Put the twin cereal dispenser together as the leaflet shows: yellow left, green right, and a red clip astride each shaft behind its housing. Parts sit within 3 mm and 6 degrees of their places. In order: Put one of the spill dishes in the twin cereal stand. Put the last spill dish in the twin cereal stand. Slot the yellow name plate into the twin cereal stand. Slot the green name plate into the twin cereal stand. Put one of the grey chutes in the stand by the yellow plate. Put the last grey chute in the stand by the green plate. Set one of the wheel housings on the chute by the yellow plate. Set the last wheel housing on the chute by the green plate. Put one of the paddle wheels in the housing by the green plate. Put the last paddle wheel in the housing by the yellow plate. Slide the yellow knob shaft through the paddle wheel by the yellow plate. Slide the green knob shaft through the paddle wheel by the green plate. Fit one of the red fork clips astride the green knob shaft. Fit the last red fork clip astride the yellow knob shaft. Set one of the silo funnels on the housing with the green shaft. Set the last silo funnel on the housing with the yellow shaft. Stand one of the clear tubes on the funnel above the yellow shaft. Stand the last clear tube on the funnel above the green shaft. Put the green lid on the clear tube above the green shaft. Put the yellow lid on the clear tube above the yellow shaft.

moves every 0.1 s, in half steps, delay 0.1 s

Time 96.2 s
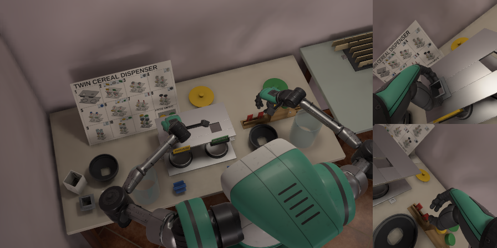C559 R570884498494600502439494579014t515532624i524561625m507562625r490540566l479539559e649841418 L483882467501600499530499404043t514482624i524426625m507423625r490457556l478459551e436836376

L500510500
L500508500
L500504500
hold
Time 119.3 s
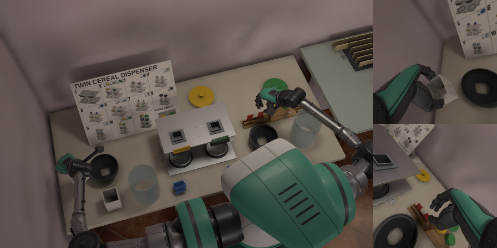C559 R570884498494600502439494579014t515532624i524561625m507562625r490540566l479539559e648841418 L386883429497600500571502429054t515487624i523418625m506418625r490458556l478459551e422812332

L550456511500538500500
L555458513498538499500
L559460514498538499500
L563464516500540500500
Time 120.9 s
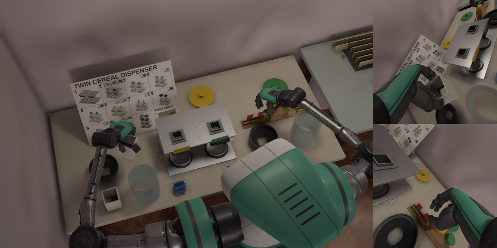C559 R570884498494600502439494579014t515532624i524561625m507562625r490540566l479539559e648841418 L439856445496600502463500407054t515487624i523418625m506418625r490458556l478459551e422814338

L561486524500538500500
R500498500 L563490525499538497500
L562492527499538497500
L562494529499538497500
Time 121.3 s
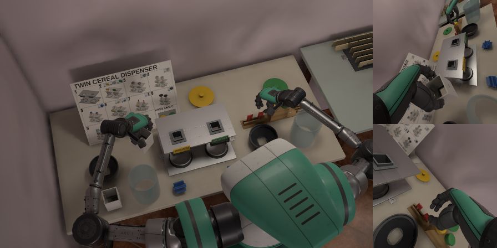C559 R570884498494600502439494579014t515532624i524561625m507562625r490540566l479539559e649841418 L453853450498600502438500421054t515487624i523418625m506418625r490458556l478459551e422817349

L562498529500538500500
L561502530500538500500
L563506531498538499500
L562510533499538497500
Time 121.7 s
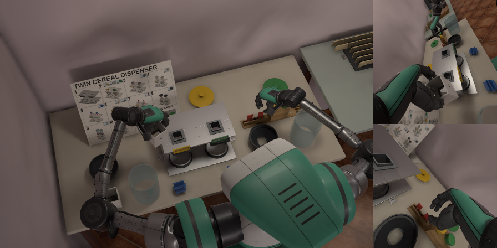C559 R570884498494600502439494579014t515532624i524561625m507562625r490540566l479539559e648841418 L466853457499600502419500442054t515487624i523418625m506418625r490458556l478459551e426822363

L562516533499538497500
L559524534498534499500
L554530532498530499500
L538536523498522499500
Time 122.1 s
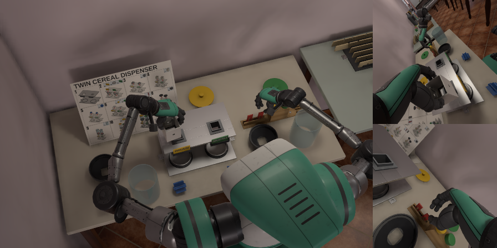C559 R570884498494600502439494579014t515532624i524561625m507562625r490540566l479539559e648841418 L479857464500600500406500466054t515487624i523418625m506418625r490458556l478459551e433826378

L521536511500512500500e517506522
L507522503
hold
L498500499500500500500
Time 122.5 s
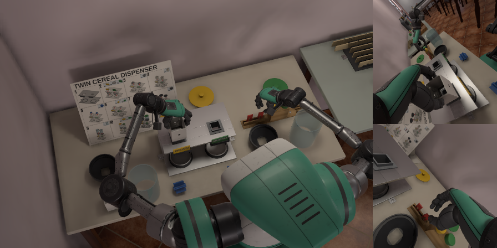C559 R570884498494600502439494579014t515532624i524561625m507562625r490540566l479539559e648841418 L483863466500600500404500474054t515487624i523418625m506418625r490458556l478459551e437828384

L500498500
L502500501
L501504498
L499508497
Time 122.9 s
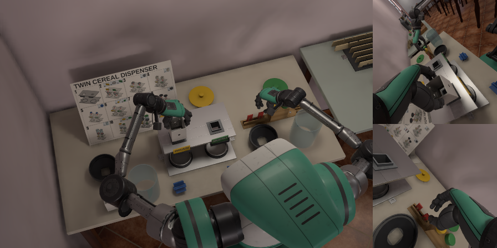C559 R570884498494600502439494579014t515532624i524561625m507562625r490540566l479539559e648841418 L483864466500600500404500474054t515487624i523418625m506418625r490458556l478459551e437828384

L497510497
L498510499501500498500
L500508500
L500506500
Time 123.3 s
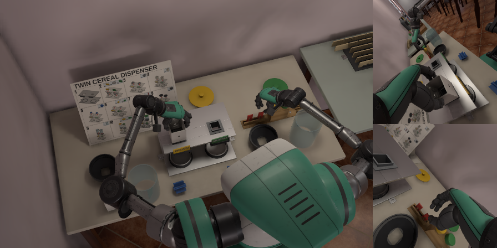C559 R570884498494600502439494579014t515532624i524561625m507562625r490540566l479539559e648841418 L483866466501600500404501474054t515487624i523418625m506418625r490458556l478459551e437829383

L500506500
L501508498
L501510498500502500500
L501510498
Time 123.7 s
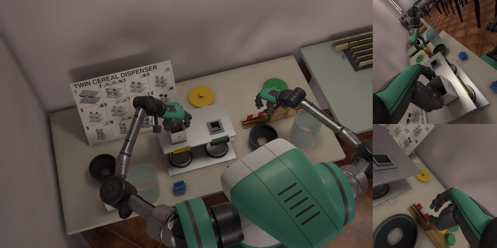C559 R570884498494600502439494579014t515532624i524561625m507562625r490540566l479539559e648841418 L483868466501600500403501474054t515487624i523418625m506418625r490458556l478459551e437830383

L502508501
L502504501
L500498500
hold
hold
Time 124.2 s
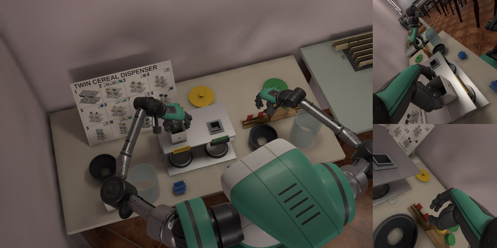C559 R570884498494600502439494579014t515532624i524561625m507562625r490540566l479539559e648841418 L483869466501600500403501475054t515487624i523418625m506418625r490458556l478459551e438830383

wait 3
L501500498t500481497i499509499m500511498r500499499
Lt500493500i500503500m500504500
Lt500501500i500499500m500499500r500501500
Lt500501500r500501501
Lt500501500i500498500m500498500
Lt500501500i500497500m500498500
Lt500505500i500495500m500495500r500500501l500500501
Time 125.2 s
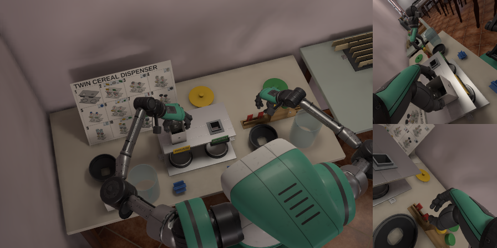C559 R570884498494600502439494579014t515532624i524561625m507562625r490540566l479539559e648841418 L483869466501600500403501475059t515490624i523416625m506416625r490458557l478459551e437830383

Lt500507500i500494500m500494500r500501502l500500503
Lt500505500i500497500m500496500r500501506l500501503
Ll501502505
Ll501501503
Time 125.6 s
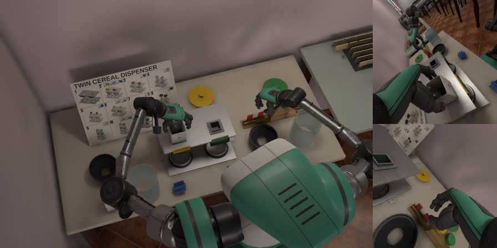C559 R570884498494600502439494579014t515532624i524561625m507562625r490540566l479539559e648841418 L483869466501600500403501475071t515496624i523411625m506411625r490459561l478460554e437830383

Lr500500502l500500503
Lr500500502l500500502
hold
L500498500r500500502l500500501
L500486500l501500501
L500472500
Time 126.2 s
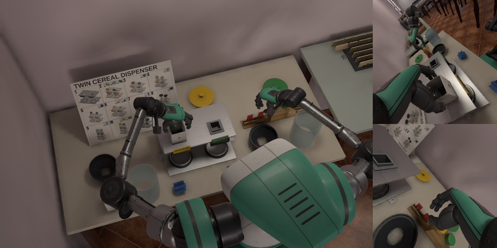C559 R570884498494600502439494579014t515532624i524561625m507562625r490540566l479539559e648841418 L483869466501600500403501475071t515497624i523411625m506411625r490459565l478461558e438830383

L500464500
L498464499l500500501
L492460492502492501500
L485458485502484501500t500501500i500498500m500498500
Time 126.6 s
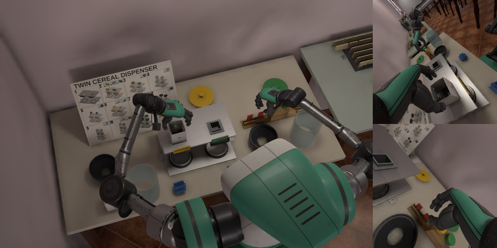C559 R570884498494600502439494579014t515532624i524561625m507562625r490540566l479539559e648841418 L483862466501600500403501475071t515497624i523411625m506411625r490459566l479461559e437828384

L472466473502474501500
L462480466502466501500
L456490461502464501500
L452496460502464501500
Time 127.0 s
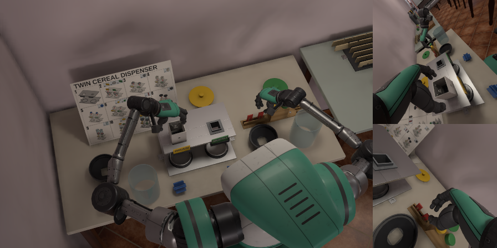C559 R570884498494600502439494579014t515532624i524561625m507562625r490540566l479539559e648841418 L477855461500600502409501458073t515497624i523409625m506409625r490459566l479461560e431826375

L450502459500462500500
L446506457500462500500
L444508454500462500500
L442512453500462500500
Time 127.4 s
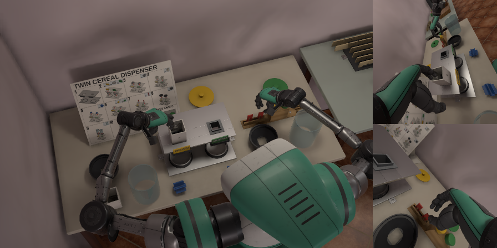C559 R570884498494600502439494579014t515532624i524561625m507562625r490540566l479539559e648841418 L467856452499600503425501434073t515497624i523409625m506409625r490459566l479461560e424823358

L440516452500464500500
L436520451499464497500
L433526447499462497500
L432532445501462498500
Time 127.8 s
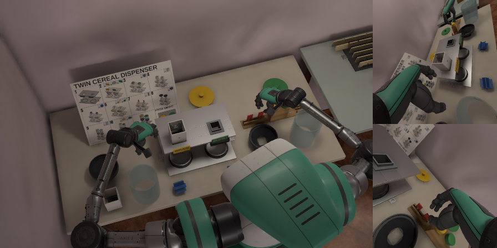C559 R570884498494600502439494579014t515532624i524561625m507562625r490540566l479539559e648841418 L454859442499600502446501416074t515497624i523409625m506409625r490459566l479461560e422816340

L429540443501464498500
L428546441501464498500
L428550441500462500500e517456444
L429552441500462500500
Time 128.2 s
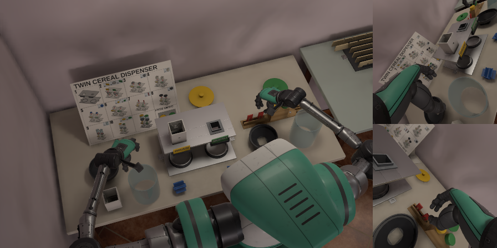C559 R570884498494600502439494579014t515532624i524561625m507562625r490540566l479539559e648841418 L439868430500600503471503404074t515497624i523409625m506409625r490459566l479461560e424804324

L434552446500462500500
L440552448498464499500
L450546455498464499500
L457540462497462501500
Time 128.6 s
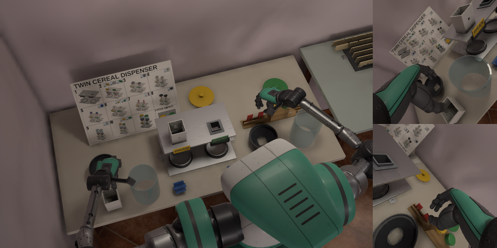C559 R570884498494600502439494579014t515532624i524561625m507562625r490540566l479539559e648841418 L424879418501600502499502400074t515497624i523409625m506409625r490459566l479461560e427797316

L467540471497464501500
L475542476497470501500
L487542486497478501500
L492538492499488502500
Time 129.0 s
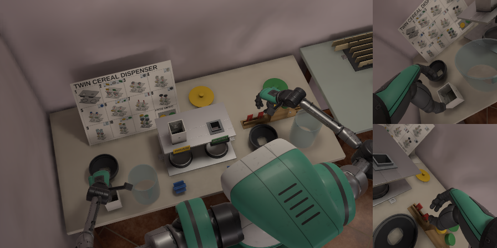C559 R570884498494600502439494579014t515532624i524561625m507562625r490540566l479539559e648841418 L417888411500600501524500403074t515497624i523409625m506409625r490459566l479461560e428796315

L496524498
L500508500500498500500
hold
hold
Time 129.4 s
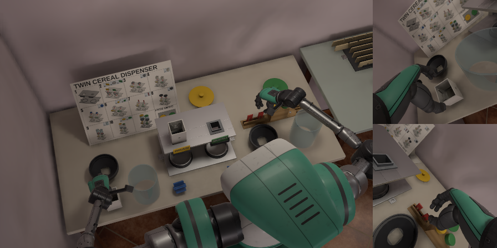C559 R570884498494600502439494579014t515532624i524561625m507562625r490540566l479539559e648841418 L416894410500600500530500405074t515497624i523409625m506409625r490459566l479461560e427798316

L504518502
L506536501500502500500
L504542500
L501538498
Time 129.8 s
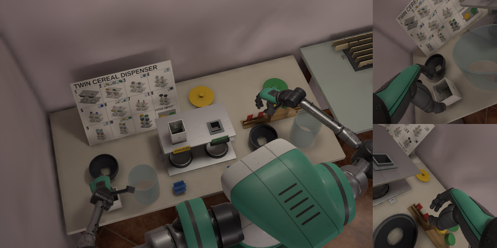C559 R570884498494600502439494579014t515532624i524561625m507562625r490540566l479539559e648841418 L417898411500600500530500405074t515497624i523409625m506409625r490459566l479461560e426800318

L502530501
L502522501
L500512500
hold
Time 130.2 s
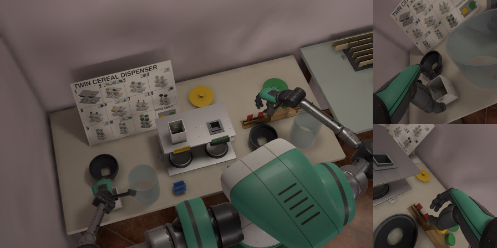C559 R570884498494600502439494579014t515532624i524561625m507562625r490540566l479539559e648841418 L417904411500600500530500404074t515497624i523409625m506409625r490459566l479461560e425804320

hold
Lt500497500i500502500m500503500
Lt500492500i500508500m500508500
Lt500488500i500512500m500512500
Lt500489500i500512500m500512500
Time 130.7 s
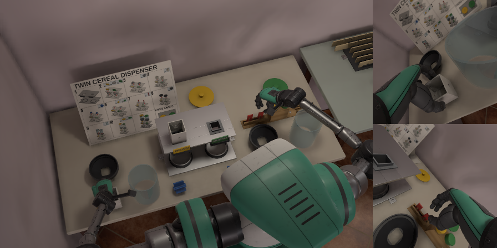C559 R570884498494600502439494579014t515532624i524561625m507562625r490540566l479539559e648841418 L417905411500600500530500404063t515492624i523414625m506414625r490459566l479461560e425804320

Lt500498500i500501500m500501500
Lt501489499i500502500m500502499r500500498l500500498
Lt502479497i499506499m500506498r500500497
Lt502477497i499509499m500510498l501500497
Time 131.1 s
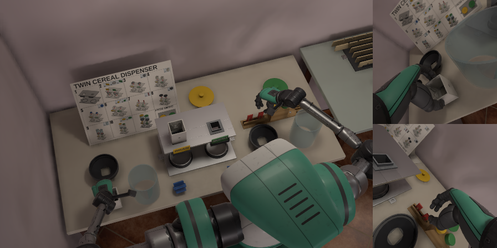C559 R570884498494600502439494579014t515532624i524561625m507562625r490540566l479539559e648841418 L417905411500600500530500404056t515488624i524417626m506417625r490459565l479461559e425804320

Lt501477496i499514498m500514497r500500497
Lt501477496r500500497l501499498
Ll500500498
Lt501476496r500500497l500500498
hold
L501496498r499499497l500499498
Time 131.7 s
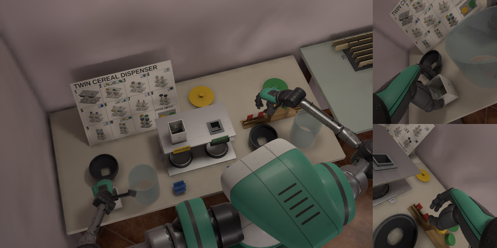C559 R570884498494600502439494579014t515532624i524561625m507562625r490540566l479539559e648841418 L417905411500600500530500404054t515488624i523418625m507418625r491459560l479460555e425804320

L501478498
L500456500
L502434501500504500500r500499498l500499498
L507414503500508500500
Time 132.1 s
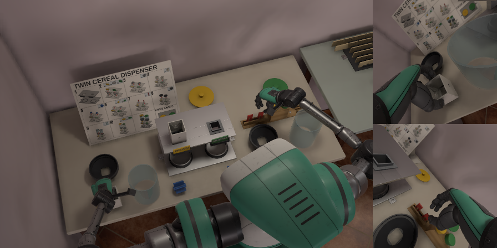C559 R570884498494600502439494579014t515532624i524561625m507562625r490540566l479539559e648841418 L417900410500600500530500405054t515488624i523418625m507418625r490459558l478459553e426802319

L512400507500510500500e519458471
L517394512500514500500e520464469
L527394518500518500500
L535398524500522500500
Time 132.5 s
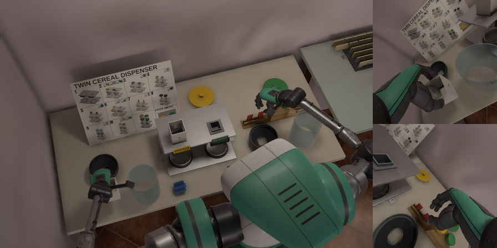C559 R570884498494600502439494579014t515532624i524561625m507562625r490540566l479539559e648841418 L419880412499600500522500403054t515488624i523418625m507418625r490458556l478458551e429793313

L548408531499526497500
L557416540499530497500
L569428547500532500500
L577442553500534500500
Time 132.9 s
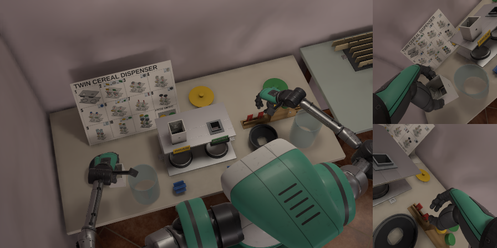C559 R570884498494600502439494579014t515532624i524561625m507562625r490540566l479539559e648841418 L429860418500600500503500400054t515488624i523418625m507418625r490458556l478458551e430792312

L582454557501534498500
L586462559501534498500
L588470559500536500500
L590476558500536500500
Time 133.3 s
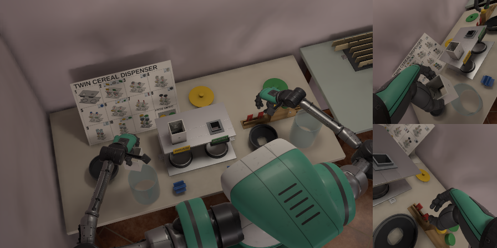C559 R570884498494600502439494579014t515532624i524561625m507562625r490540566l479539559e648841418 L446849430500600500478500402054t515488624i523418625m507418625r490458556l478458551e424802323

L592480559501536498500
L594484560501536498500e505564615
L594488560500536500500e515550617
L594492560500536500500
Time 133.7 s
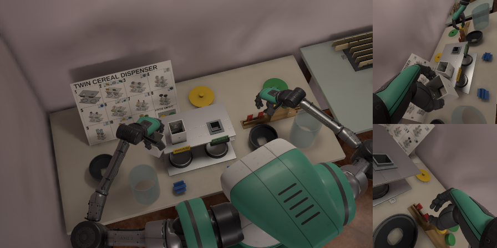C559 R570884498494600502439494579014t515532624i524561625m507562625r490540566l479539559e648841418 L466845442500600500453500412054t515488624i523418625m507418625r490458556l478458551e422818347

L597496559500536500500
L597496559501536498500
L596500556501536498500
L594504555502536501500
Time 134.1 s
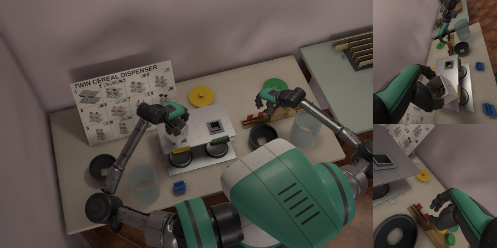C559 R570884498494600502439494579014t515532624i524561625m507562625r490540566l479539559e648841418 L486844455500600500431500428054t515488624i523418625m507418625r490458556l478458551e429826371

L594510555502536501500
L594518555501536498500
L591532552501536498500
L583544549502536501500e572502561
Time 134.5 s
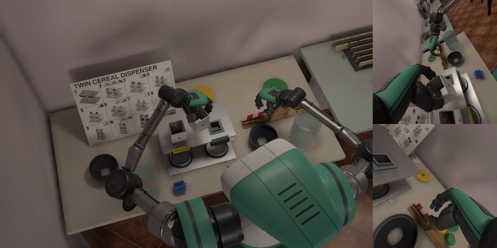C559 R570884498494600502439494579014t515532624i524561625m507562625r490540566l479539559e648841418 L506846467500600500414500449054t515488624i523418625m507418625r490458556l478458551e443828391

L566558539502532501500
L546566529503524499500
L524562515501514498500
L508546506
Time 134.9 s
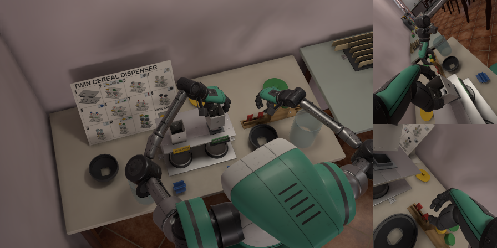C559 R570884498494600502439494579014t515532624i524561625m507562625r490540566l479539559e648841418 L521858476499600500404499471054t515488624i523418625m507418625r490458556l478458551e457830402

L502524501
hold
hold
hold
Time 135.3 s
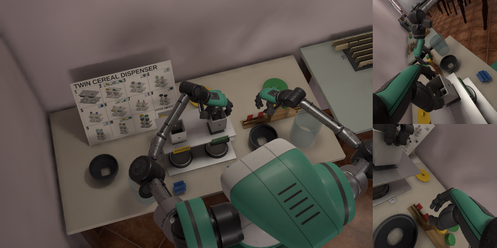C559 R570884498494600502439494579014t515532624i524561625m507562625r490540566l479539559e648841418 L523864477500600500404500473054t515488624i523418625m507418625r490458556l478458551e459833402

L498502499
L494506498502502501500
L493508497
L494508498502502501500
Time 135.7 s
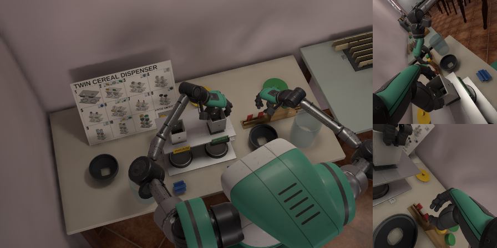C559 R570884498494600502439494579014t515532624i524561625m507562625r490540566l479539559e648841418 L522865477500600501403500474054t515488624i523418625m507418625r490458556l478458551e459833401

L498508499
L500508500
L500510500
L501510498
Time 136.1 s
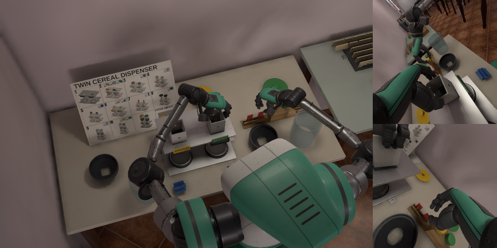C559 R570884498494600502439494579014t515532624i524561625m507562625r490540566l479539559e648841418 L521867477499600501403500474054t515488624i523418625m507418625r490458556l478458551e458834401

L501510498
L500508500
L500506500
hold
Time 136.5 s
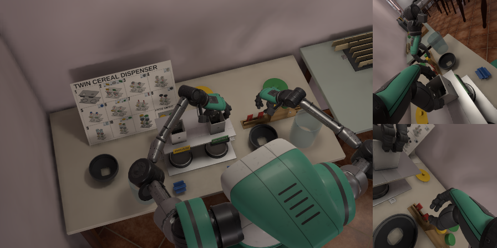C559 R570884498494600502439494579014t515532624i524561625m507562625r490540566l479539559e648841418 L521869477499600501403500474054t515488624i523418625m507418625r490458556l478458551e458835400

L500500500
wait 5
Lt501478496i500511499m499511498r500499500
Lt500490499i500505500m499505499
Lt500501500i499500500m501500500r500501500
Li500499500m500499500r500501500
Lt500501500i500498500m500498500
Lt500501500i500497500m500498500
Lt500503500i500496500m500496500
Lt500507500i500494500m500493500r500500503l500500503
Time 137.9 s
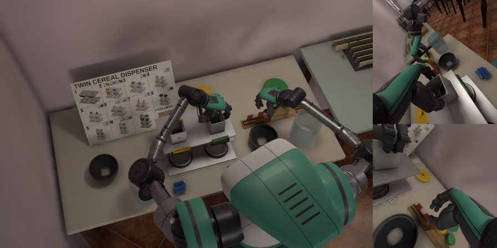C559 R570884498494600502439494579014t515532624i524561625m507562625r490540566l479539559e648841418 L521869477499600501403500474060t515491624i523415625m507416625r490458556l478458551e458835400

Lt500505500m500495500r500501504l500501503
Lr500501507l501502506
Ll500501503
Lr500500502l500500503
